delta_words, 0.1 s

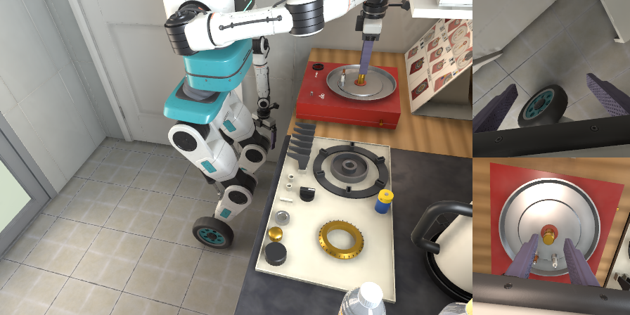R 374 580 999, 2 100 2, -28 2 -96, 47. L 52 1224 1382, -4 100 -5, 70 -1 -72, 128. Base. Camera 1512, -5 69 72, 100 8 0

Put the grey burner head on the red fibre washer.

R left 6 up 11 near 19 tipaway 0 open 3 B500500500
